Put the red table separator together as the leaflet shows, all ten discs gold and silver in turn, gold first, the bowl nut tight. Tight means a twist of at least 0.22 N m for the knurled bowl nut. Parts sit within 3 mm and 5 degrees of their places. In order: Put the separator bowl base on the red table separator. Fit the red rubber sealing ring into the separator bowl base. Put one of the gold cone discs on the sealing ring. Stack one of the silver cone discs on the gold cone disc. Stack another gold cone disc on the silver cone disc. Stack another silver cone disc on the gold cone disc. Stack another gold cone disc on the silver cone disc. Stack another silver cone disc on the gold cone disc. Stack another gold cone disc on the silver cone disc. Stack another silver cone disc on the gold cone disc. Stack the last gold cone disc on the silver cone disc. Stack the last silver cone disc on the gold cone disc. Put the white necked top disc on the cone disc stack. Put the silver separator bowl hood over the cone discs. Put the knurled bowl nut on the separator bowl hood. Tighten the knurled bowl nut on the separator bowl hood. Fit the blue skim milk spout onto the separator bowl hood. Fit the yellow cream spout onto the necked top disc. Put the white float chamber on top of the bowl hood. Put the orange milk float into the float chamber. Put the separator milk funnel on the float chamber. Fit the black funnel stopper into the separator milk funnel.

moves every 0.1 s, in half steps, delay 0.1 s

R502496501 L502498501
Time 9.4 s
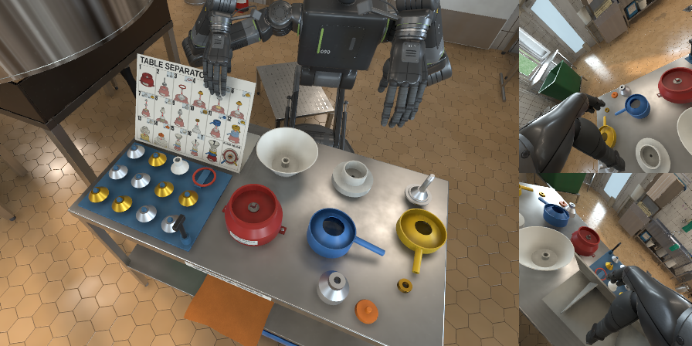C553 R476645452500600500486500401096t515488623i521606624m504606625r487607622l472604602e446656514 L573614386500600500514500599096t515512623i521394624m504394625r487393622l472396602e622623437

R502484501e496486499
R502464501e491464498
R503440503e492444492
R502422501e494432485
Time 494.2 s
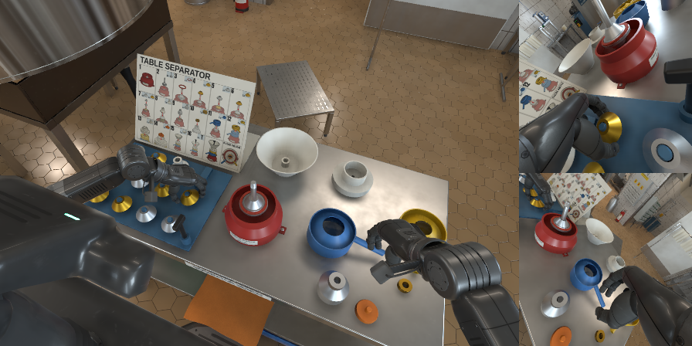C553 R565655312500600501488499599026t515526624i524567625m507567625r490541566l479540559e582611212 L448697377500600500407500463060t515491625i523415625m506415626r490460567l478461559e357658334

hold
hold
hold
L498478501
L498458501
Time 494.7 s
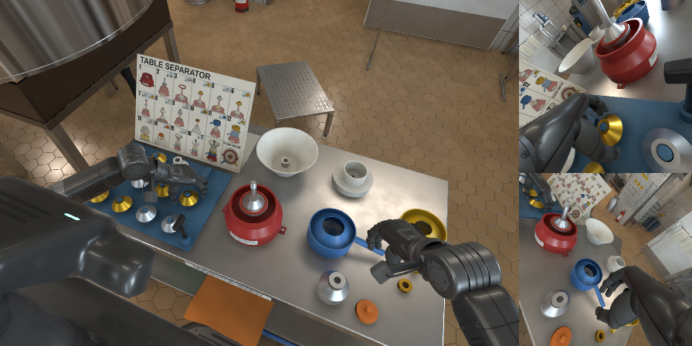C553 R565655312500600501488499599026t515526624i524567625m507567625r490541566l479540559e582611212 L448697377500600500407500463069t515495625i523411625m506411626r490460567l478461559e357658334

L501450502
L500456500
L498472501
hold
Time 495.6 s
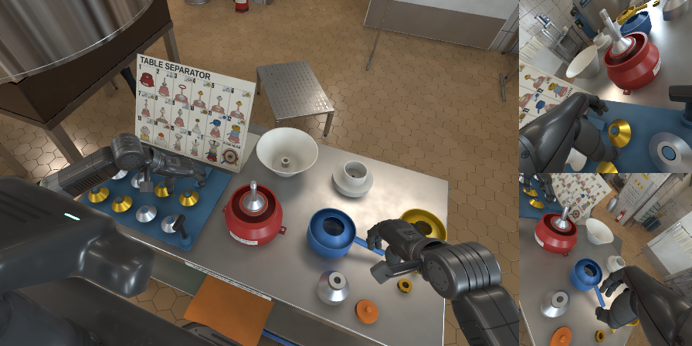C553 R565655312500600501488499599026t515526624i524567625m507567625r490541566l479540559e582611212 L448688378500600500407500463069t515496625i523411625m506411626r490460567l478461559e357655336

L498536501
L498532501
L499526498
L499514498
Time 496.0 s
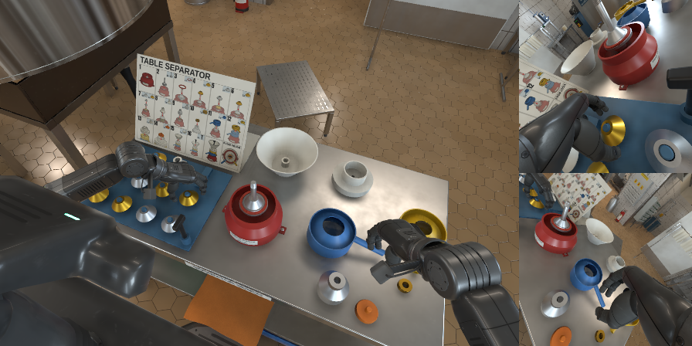C553 R565655312500600501488499599026t515526624i524567625m507567625r490541566l479540559e582611212 L448695378500600500407500463069t515496625i523411625m506411626r490460567l478461559e357658334

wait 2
Lt500499500i500503500m500503500
Lt500497500i500505500m500505500
L499498503i500505500m500505500
Lt500497500i500505500m500505500
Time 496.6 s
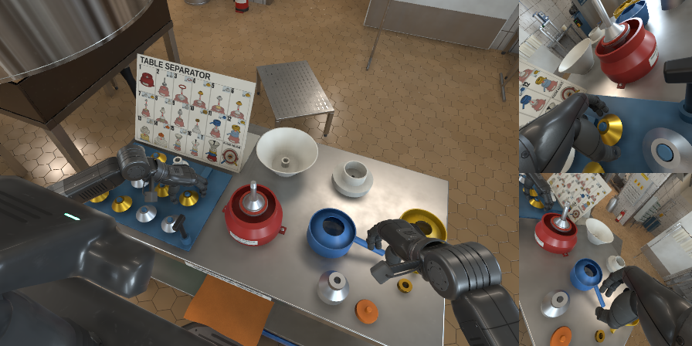C553 R565655312500600501488499599026t515526624i524567625m507567625r490541566l479540559e582611212 L448697377500600500407500463066t515495625i523414625m506414626r490460567l478461559e357658334

Lt500497500
Lt500497500
Lt500497500
Lt500501500
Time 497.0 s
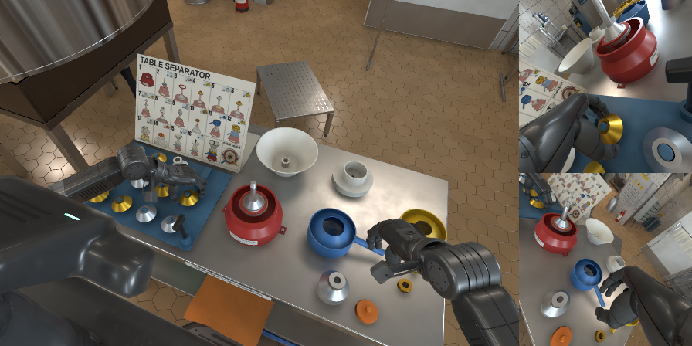C553 R565655312500600501488499599026t515526624i524567625m507567625r490541566l479540559e582611212 L448697378500600500407500463058t515491625i523419625m506418626r490460567l478461559e357658334

Lt500499500i500501500m500502500r500500498l501500499
Lt500498500i500502500r500500497l501500498
hold
Li500502500m500502500r500499498
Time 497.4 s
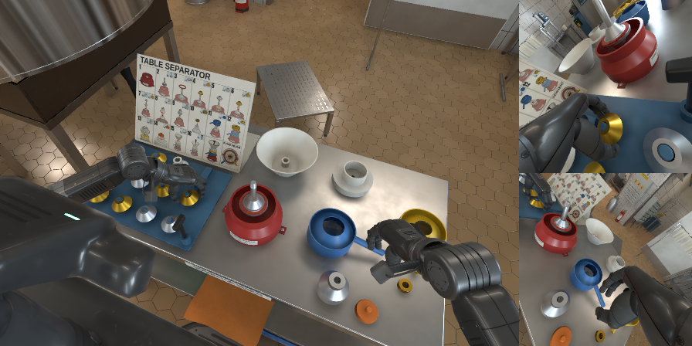C553 R565655312500600501488499599026t515526624i524567625m507567625r490541566l479540559e582611212 L448697378500600500407500463056t515491625i523419625m506420626r490460565l479461558e357658334

Lt500498500i500502500l500499499
hold
Lt500498500i500502500m500502500
Li500499500m500498500
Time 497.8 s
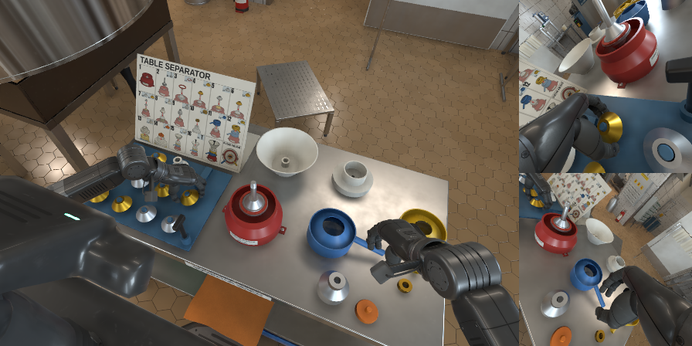C553 R565655312500600501488499599026t515526624i524567625m507567625r490541566l479540559e582611212 L448697378500600500407500463053t515489625i524421625m506422626r490459563l479460557e358658334

Lt500501500i500497500m500496500l500500501
Lt500504500i500493500m500492500r500500502
Lt500506500i500492500m500491500l500500502
Lt500505500i500494500r500500502
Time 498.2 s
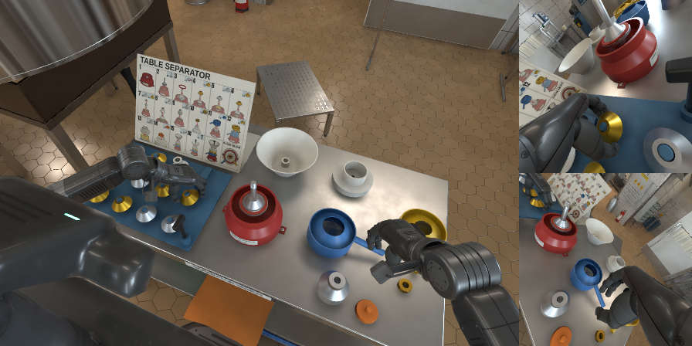C553 R565655312500600501488499599026t515526624i524567625m507567625r490541566l479540559e582611212 L448697378500600500407500463057t515490625i524418626m506418626r490459564l479460557e358658334

Lr500501501
Lr500501501l500501501
Li500499500
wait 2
L499500498t500497500i500504500m500505500
hold
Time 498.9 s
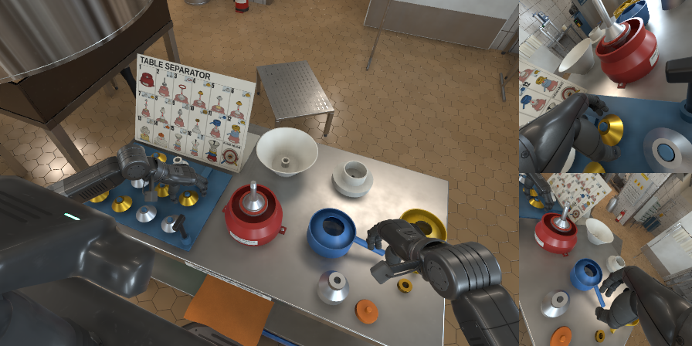C553 R565655312500600501488499599026t515526624i524567625m507567625r490541566l479540559e582611212 L448697378500600500407500463068t515495625i524411626m506411626r490460566l478461560e357658334

Lt500497500i500504500m500505500
Lt500497500i500504500m500504500
Lt500497500
Lt500497500
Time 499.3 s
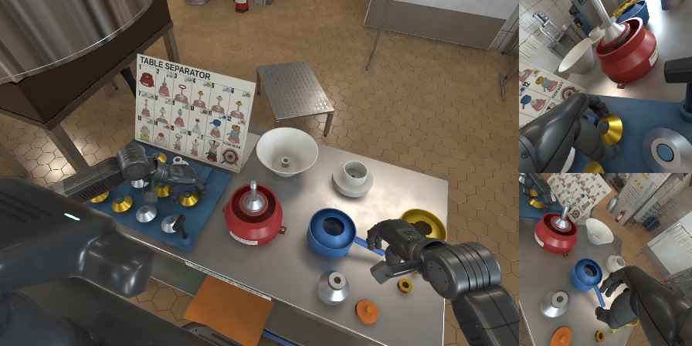C553 R565655312500600501488499599026t515526624i524567625m507567625r490541566l479540559e582611212 L448697378500600500407500463061t515492625i524416626m506417626r490460566l478461560e357658334

Lt500501500
Lt500498500i500502500m500501500r500500499l501500499
Lr500500498
Lt500500499i500499500m500499500r500500499
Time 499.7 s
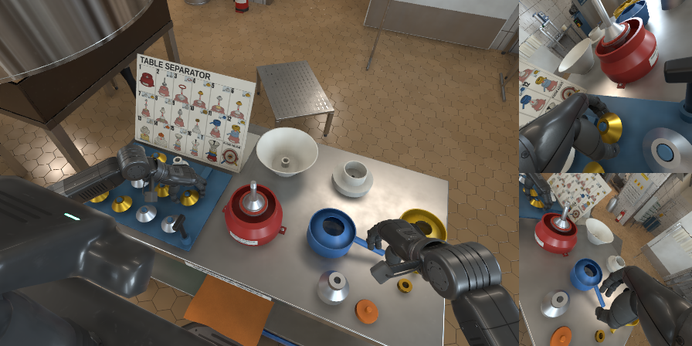C553 R565655312500600501488499599026t515526624i524567625m507567625r490541566l479540559e582611212 L448697378500600500407500463056t515490625i524419626m506419626r490460566l479461559e357658334

Lt500504500i500495500m500495500r500500501
Lt500506500i500492500m500492500l500500501
hold
hold
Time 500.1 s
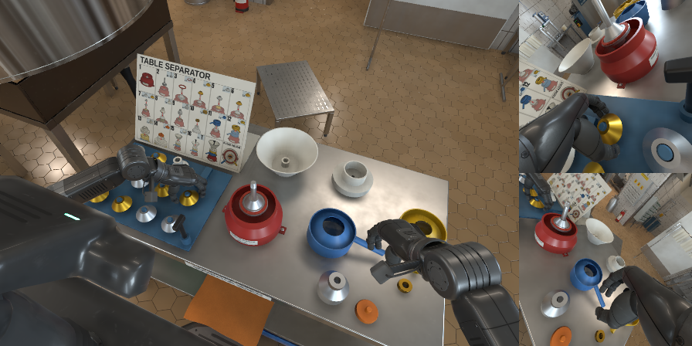C553 R565655312500600501488499599026t515526624i524567625m507567625r490541566l479540559e582611212 L448697378500600500407500463063t515493625i524414626m506415626r490460566l479461559e357658334

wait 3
Lt500495500i500504500m500505500
hold
Li500504500m500505500
Lt500496500i500504500m500503500
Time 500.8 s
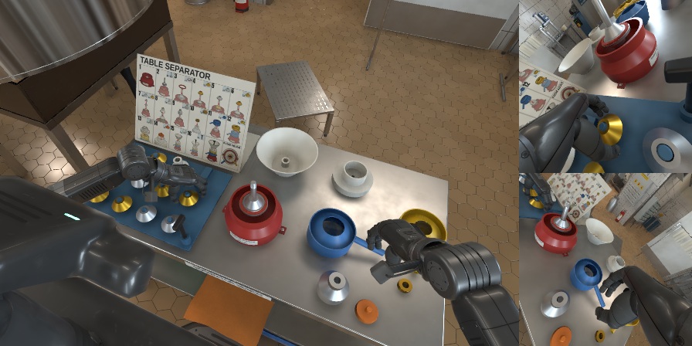C553 R565655312500600501488499599026t515526624i524567625m507567625r490541566l479540559e582611212 L448697378500600500407500463062t515492625i524414626m506415626r490460566l479461559e357658334

Lt500498500i500501500m500502499r500500499l500500499
Lt500498500i500501500m500502499r500500498l500500498
Lt500498500i500501500m500502500
Lt500499500i500501500m500501500r500500501l500500501
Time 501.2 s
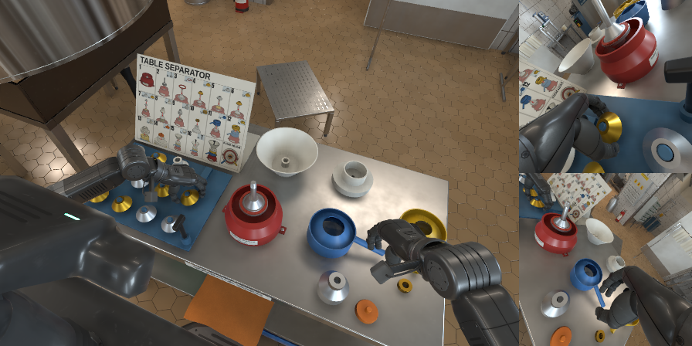C553 R565655312500600501488499599026t515526624i524567625m507567625r490541566l479540559e582611212 L448697378500600500407500463056t515489625i524417626m506419625r490460565l479461558e357658334

Lt500498500i500502500m500501500r500499500l500500501
Lt500499500i500501500m500499500r500500502l500500502
hold
hold
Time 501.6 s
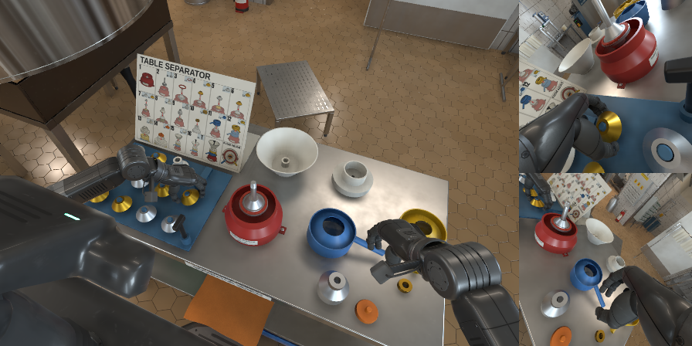C553 R565655312500600501488499599026t515526624i524567625m507567625r490541566l479540559e582611212 L448697378500600500407500463053t515487625i523419626m506420625r490460565l478461559e357658334

Lt500506500i500494500m500494500
Lt500508500i500493500m500492500
Li500494500
hold
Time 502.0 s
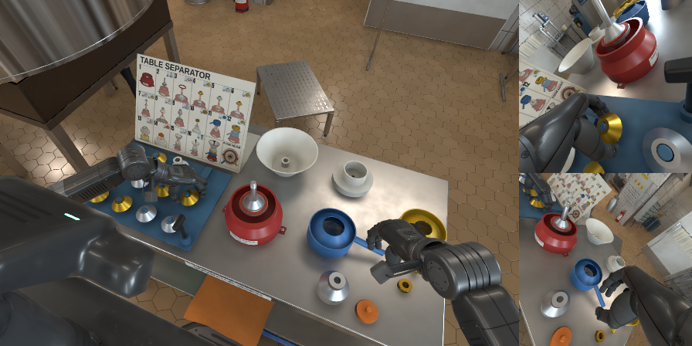C553 R565655312500600501488499599026t515526624i524567625m507567625r490541566l479540559e582611212 L448697378500600500407500463063t515492625i524414626m506414625r490460566l478461560e357658334

hold
hold
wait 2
L498478501
L500456500
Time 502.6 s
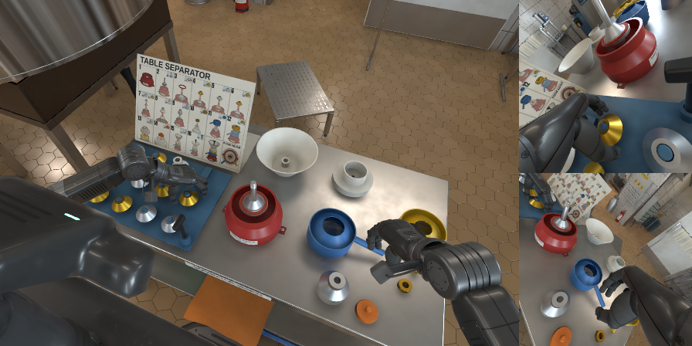C553 R565655312500600501488499599026t515526624i524567625m507567625r490541566l479540559e582611212 L448697377500600500407500463069t515495625i524411626m506411625r490460566l478461560e357658334

L500450500
L499458498
L498474501
hold
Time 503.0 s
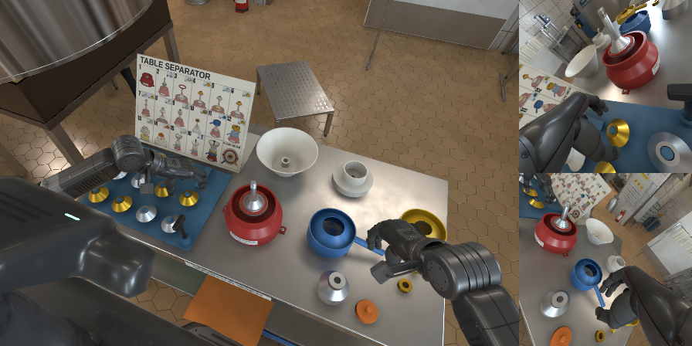C553 R565655312500600501488499599026t515526624i524567625m507567625r490541566l479540559e582611212 L448688377500600500407500463069t515495625i524411626m506411625r490460566l478461560e357656336

L498498501
hold
L500502500
L500520500
L500538500
L498546501500498500500
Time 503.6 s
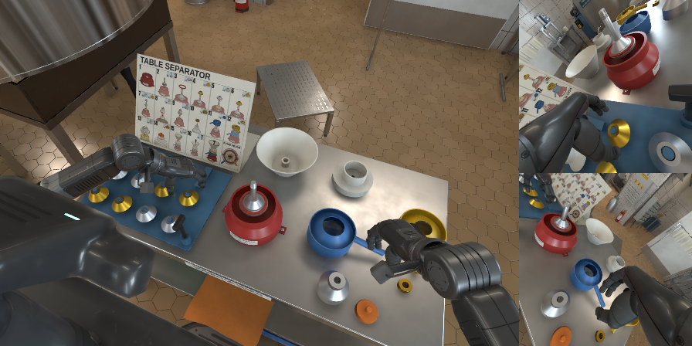C553 R565655312500600501488499599026t515526624i524567625m507567625r490541566l479540559e582611212 L448689378500600500407500463069t515495625i524411626m506411625r490460566l478461560e357656336

L498540501
L500524500
L500508500
hold
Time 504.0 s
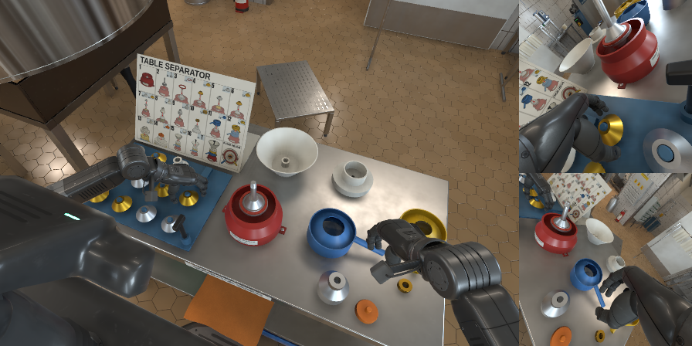C553 R565655312500600501488499599026t515526624i524567625m507567625r490541566l479540559e582611212 L448697378500600500407500462069t515495625i524411626m506411625r490460566l478461560e358658334

hold
Lt500498500i500502500m500503500
Lt500496500i500504500m500505500
Lt500496500m500505500
Lt500496500i500504500m500505500
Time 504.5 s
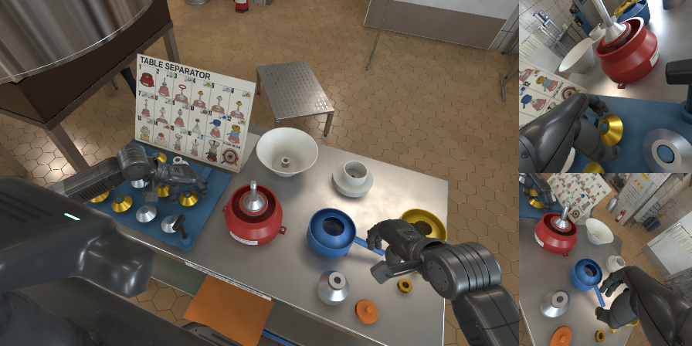C553 R565655312500600501488499599026t515526624i524567625m507567625r490541566l479540559e582611212 L448697378500600500407500462065t515494625i524413626m506414625r490460566l478461560e358658334

Lt500496500i500504500
Lt499500500i500499500m500501500
Lt500498500i500501500m500501500r500500498l501500498
Lr499500500l501500500
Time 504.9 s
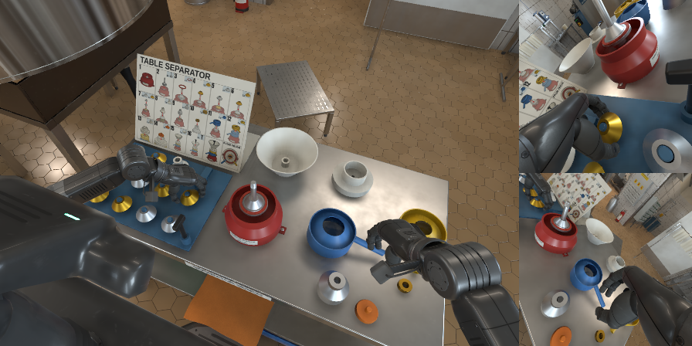C553 R565655312500600501488499599026t515526624i524567625m507567625r490541566l479540559e582611212 L448697378500600500407500462057t515490625i524418626m506418625r490460566l478461560e358658334

Lm500501500r500500499l500500499
Lt500498500i500501500m500501500r500499499l500500499
Lr500499500l500500501
Lt500499500m500499500r500500501l500500501
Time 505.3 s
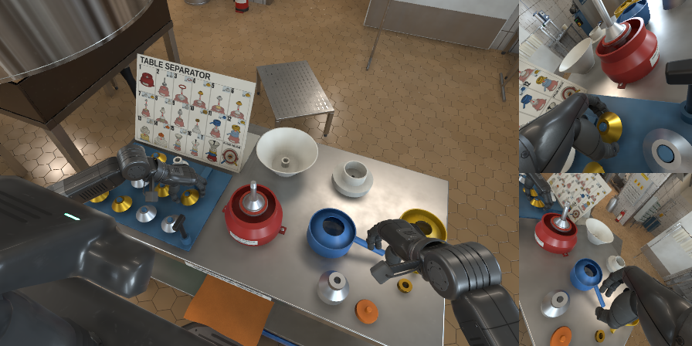C553 R565655312500600501488499599026t515526624i524567625m507567625r490541566l479540559e582611212 L448697378500600500407500462055t515488625i523418626m506419625r490460565l479461559e358658334

hold
hold
Lt500506500i500495500m500494500
Lt500507500i500493500m500493500
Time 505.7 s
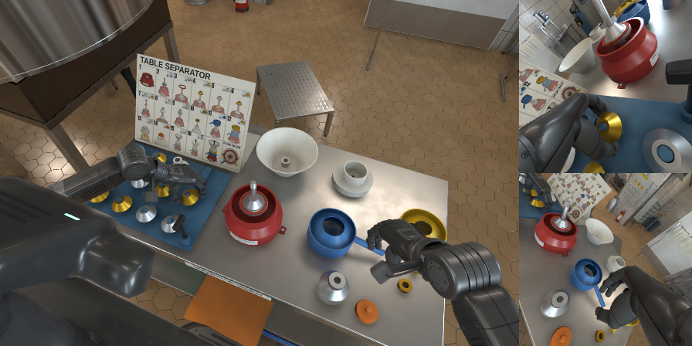C553 R565655312500600501488499599026t515526624i524567625m507567625r490541566l479540559e582611212 L448697378500600500407500462054t515488625i523418626m506419625r490460566l478461560e358658334

Lt500506500
hold
hold
hold
L497478499
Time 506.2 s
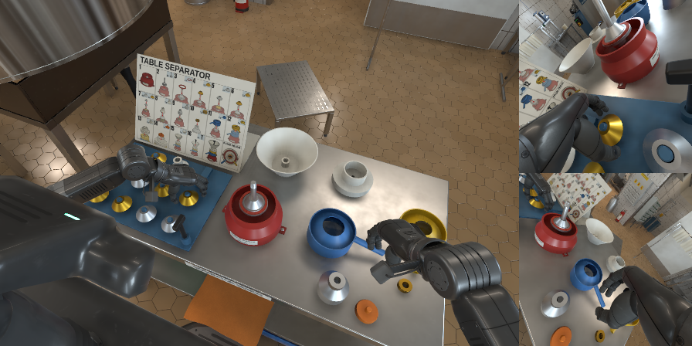C553 R565655312500600501488499599026t515526624i524567625m507567625r490541566l479540559e582611212 L448697378500600500407500462068t515495625i524412626m506412625r490460566l478461560e358658334

L497458499
L498450501
L500456500
L500474500
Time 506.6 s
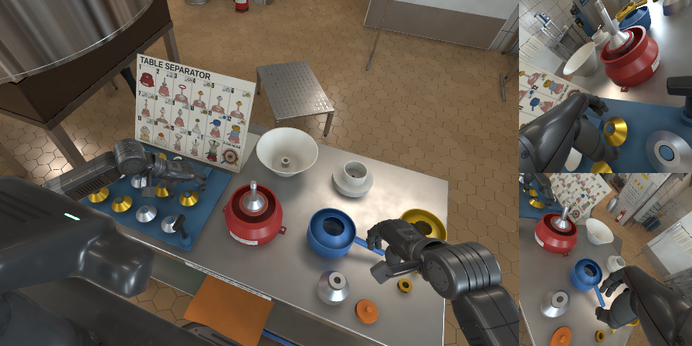C553 R565655312500600501488499599026t515526624i524567625m507567625r490541566l479540559e582611212 L448690377500600500407500462068t515495625i523411626m506412625r490460566l478461560e357656335

L500490500
hold
hold
L498512501
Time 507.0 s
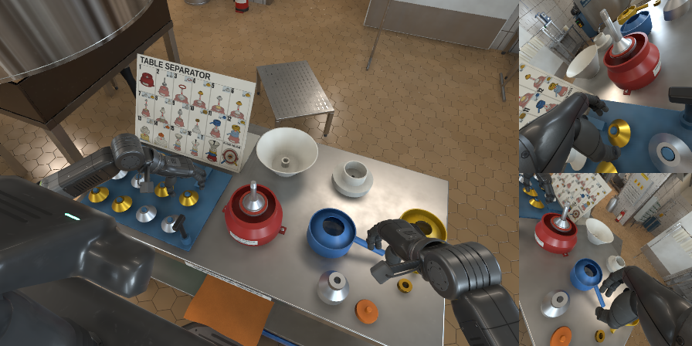C553 R565655312500600501488499599026t515526624i524567625m507567625r490541566l479540559e582611212 L448687377500600500407500462068t515495625i523411626m506412625r490460566l478461560e357655336

L499526503
L498534501
L500534500
L500532500
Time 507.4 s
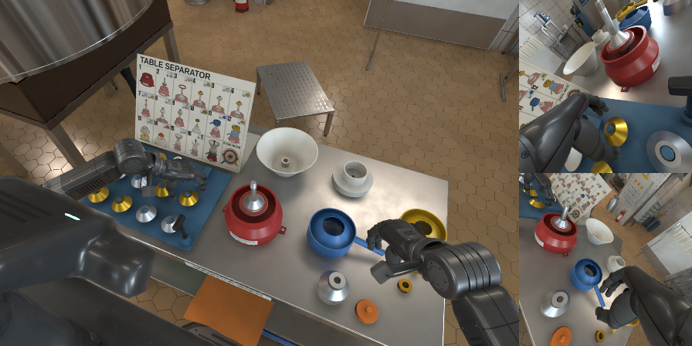C553 R565655312500600501488499599026t515526624i524567625m507567625r490541566l479540559e582611212 L448693378500600500407500462068t515495625i523411626m506412625r490460566l478461560e357657335

L500526500500502500500
L498514501
hold
hold
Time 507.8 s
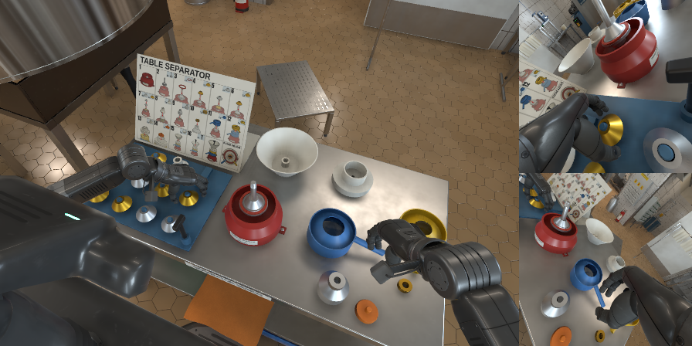C553 R565655312500600501488499599026t515526624i524567625m507567625r490541566l479540559e582611212 L448697378500600500407500463068t515495625i523411626m506412625r490460566l478461560e358658334

Lt500498500i500502500m500503500
L499498498t500496500i500504500m500505500
Lm500505500
Lt500496500i500504500m500504500
Lt500496500i500504500
hold
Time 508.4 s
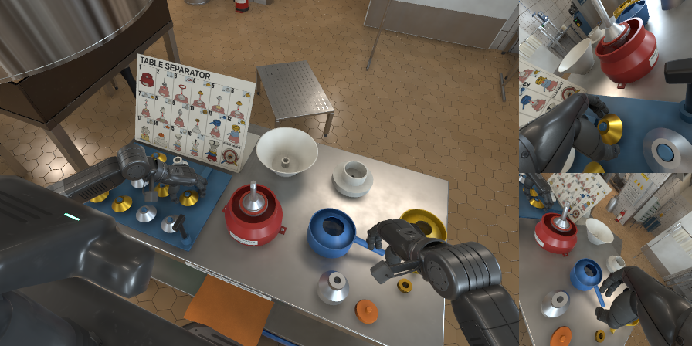C553 R565655312500600501488499599026t515526624i524567625m507567625r490541566l479540559e582611212 L448697378500600500407500463060t515491625i523416626m506417625r490460566l478461560e358658334

Li500501500m500502500r500500499l500500499
Lm500501500r499500500l501500500
Lt500498500i500502500m500501500r500500499l501500500
Lt500499500i500501500m500499500r500500501
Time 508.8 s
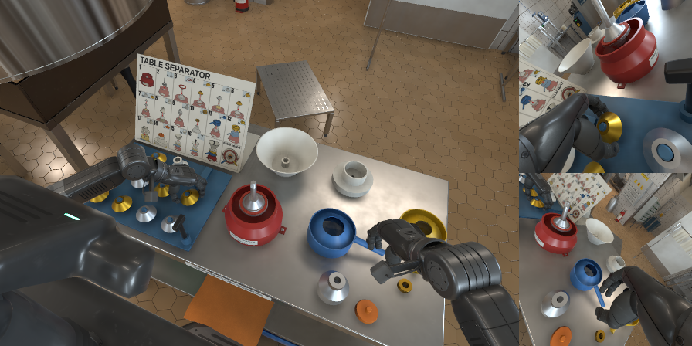C553 R565655312500600501488499599026t515526624i524567625m507567625r490541566l479540559e582611212 L448697378500600500407500463055t515489625i523418626m506419625r490460566l479461559e358658334

hold
Li500499500
hold
hold
Lt500506500i500494500m500495500
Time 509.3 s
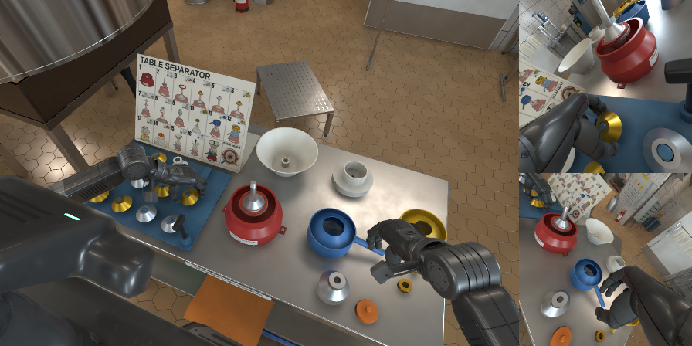C553 R565655312500600501488499599026t515526624i524567625m507567625r490541566l479540559e582611212 L448697378500600500407500463054t515488625i523419626m506418625r490460566l479461559e358658334

Lt500508500i500493500m500493500
Lt500506500
hold
hold
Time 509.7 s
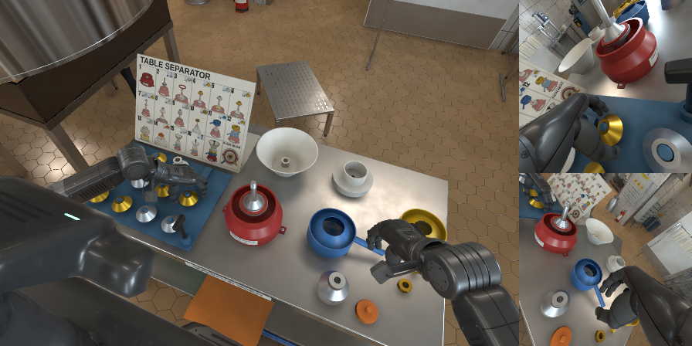C553 R565655312500600501488499599026t515526624i524567625m507567625r490541566l479540559e582611212 L448697378500600500407500463068t515495625i524411626m506411625r490460566l479461559e358658334

Li500499500
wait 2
L498478501
L498458501
L499450503
L500458500
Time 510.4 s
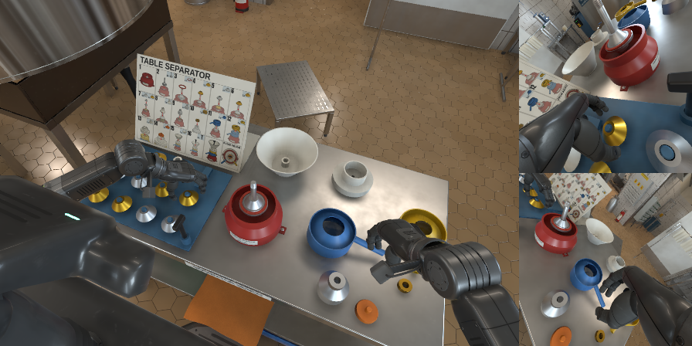C553 R565655312500600501488499599026t515526624i524567625m507567625r490541566l479540559e582611212 L448692378500600500407500463069t515495625i524411626m506411625r490460566l479461559e357657335

L500474500
L498490501
hold
hold
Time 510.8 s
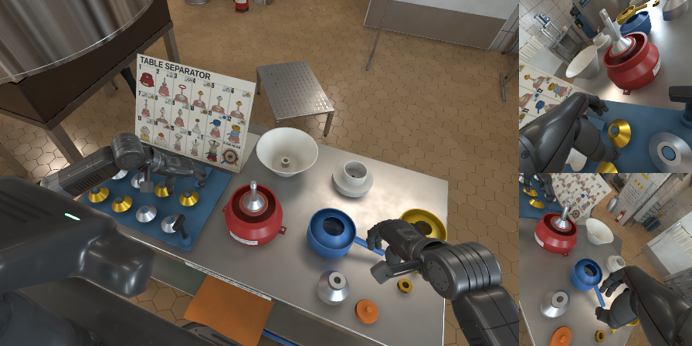C553 R565655312500600501488499599026t515526624i524567625m507567625r490541566l479540559e582611212 L448687378500600500407500463069t515495625i524411626m506411625r490460566l479461560e358655336

L500512500
L499526498
L499534498
L498534501
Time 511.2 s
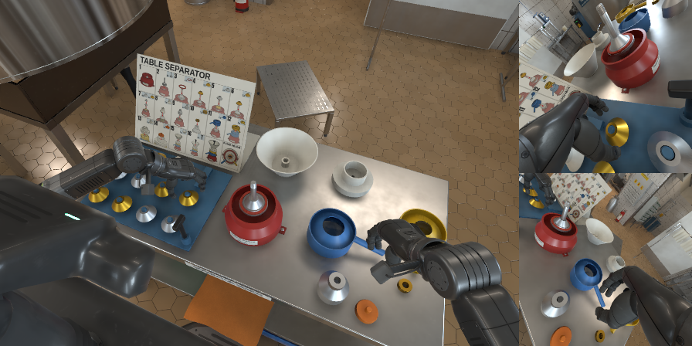C553 R565655312500600501488499599026t515526624i524567625m507567625r490541566l479540559e582611212 L448691378500600500407500463069t515495625i524411626m506411625r490460566l479461559e357656336

L500532500
L499526498
L499514498
hold
